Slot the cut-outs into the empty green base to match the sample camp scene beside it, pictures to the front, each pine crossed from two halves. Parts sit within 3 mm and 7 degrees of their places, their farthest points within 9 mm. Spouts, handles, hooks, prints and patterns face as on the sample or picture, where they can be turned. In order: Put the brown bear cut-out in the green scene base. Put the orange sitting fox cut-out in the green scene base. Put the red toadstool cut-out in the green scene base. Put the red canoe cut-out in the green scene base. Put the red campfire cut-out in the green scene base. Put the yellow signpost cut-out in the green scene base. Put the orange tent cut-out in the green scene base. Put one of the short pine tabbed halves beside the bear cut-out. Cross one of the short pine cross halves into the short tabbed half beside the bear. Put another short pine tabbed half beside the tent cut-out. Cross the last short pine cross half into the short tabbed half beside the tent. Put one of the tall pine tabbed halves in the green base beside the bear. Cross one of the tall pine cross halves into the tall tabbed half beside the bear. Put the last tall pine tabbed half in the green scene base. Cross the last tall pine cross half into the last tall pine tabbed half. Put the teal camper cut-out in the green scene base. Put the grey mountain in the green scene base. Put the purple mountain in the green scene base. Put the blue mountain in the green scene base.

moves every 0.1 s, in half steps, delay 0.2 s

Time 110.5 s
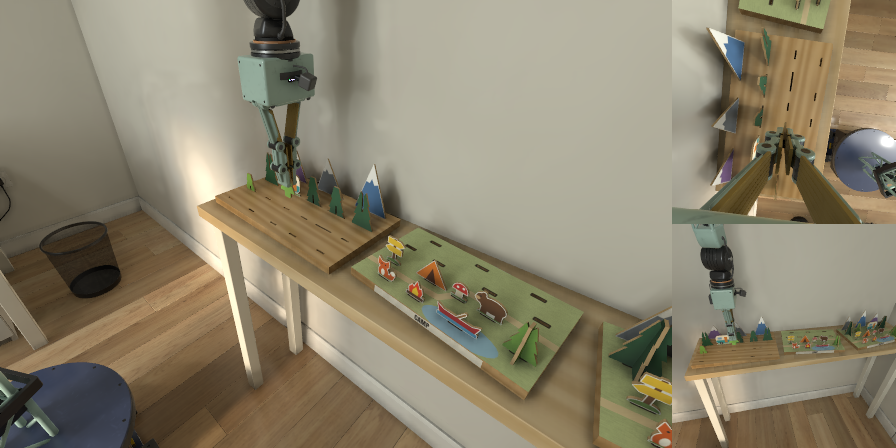C533 R475578422501600500431501428003e442381408

R597494436498504499500
R598496434498504499500
R598492434499504497500
R598494434499504495500
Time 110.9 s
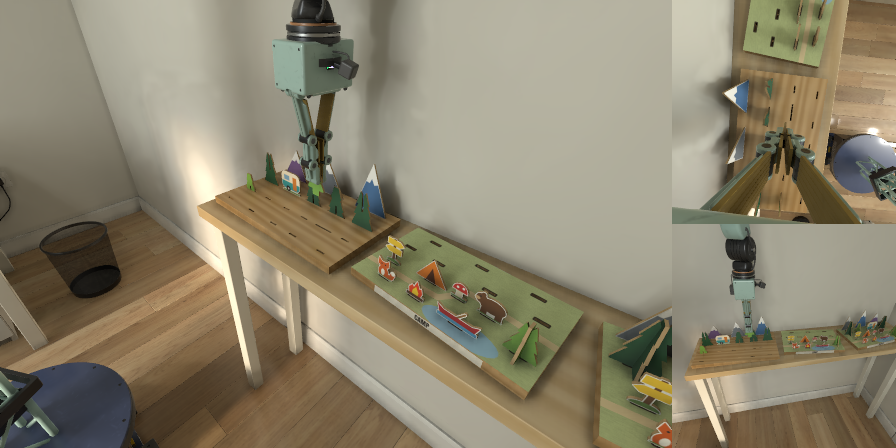C533 R493573410499600501429500429003e447381394

R598496434499504495500
R597494436498504496500
R600494435498504496500
R597496436498504496500
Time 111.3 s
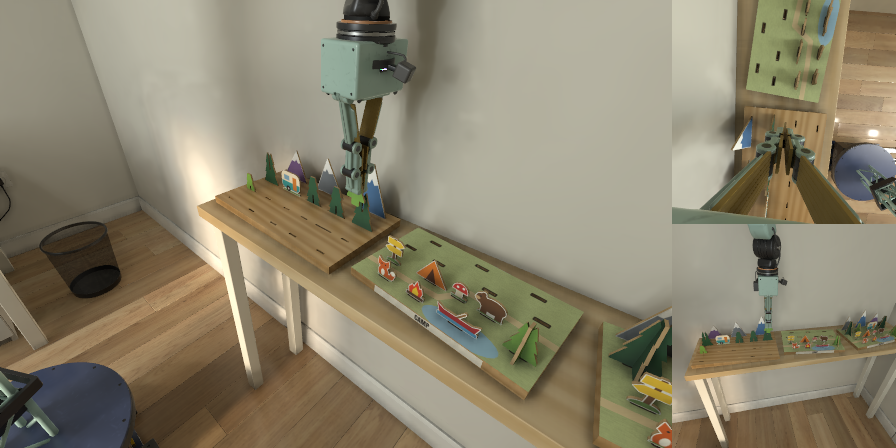C533 R513571397499600501428500431003e454386382

R599502437499504495500
R594510437499504495500
R585528445
R570544455
